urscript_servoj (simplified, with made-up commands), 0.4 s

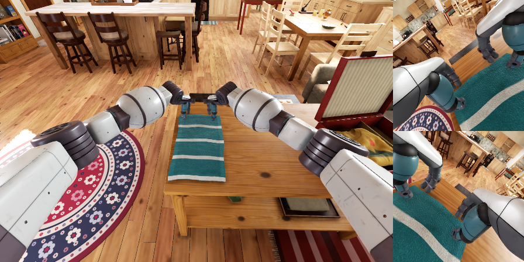R joints 85 22 -68 60 45 -51 32, 965 -93 816, 2 4 -100, 99 16 3, 34, tips 21 31 153, 30 85 154, 6 85 154. L joints 88 20 -74 57 48 -48 35, 970 63 816, 2 -3 -100, -98 18 -3, 35, tips 21 -30 153, 30 -86 154, 6 -86 154. Torso joints 482. Base. Head 0 45. Camera 196 0 1448, 71 0 -71, 0 -100 0
right: servoj([1.4764, 0.3829, -1.1921, 1.0427, 0.7822, -0.8815, 0.5668])
right: rq_move(181)
right: set_thumb([0.021, 0.031, 0.153])
right: set_index([0.030, 0.085, 0.154])
right: set_middle([0.006, 0.085, 0.154])
left: servoj([1.5332, 0.3434, -1.2999, 0.9989, 0.8300, -0.8450, 0.6024])
left: rq_move(179)
left: set_thumb([0.021, -0.030, 0.153])
left: set_index([0.030, -0.086, 0.154])
left: set_middle([0.006, -0.086, 0.154])
set_torso([0.482])
set_base([0.000, 0.000, 0.0000])
set_head([-0.0017, 0.7854])

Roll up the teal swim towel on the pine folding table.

right: servoj([1.4642, 0.3867, -1.1927, 1.0510, 0.7717, -0.8756, 0.5747])
right: set_thumb([0.021, 0.030, 0.153])
right: set_index([0.030, 0.086, 0.155])
left: servoj([1.5218, 0.3479, -1.3003, 1.0099, 0.8177, -0.8414, 0.6131])
left: rq_move(178)
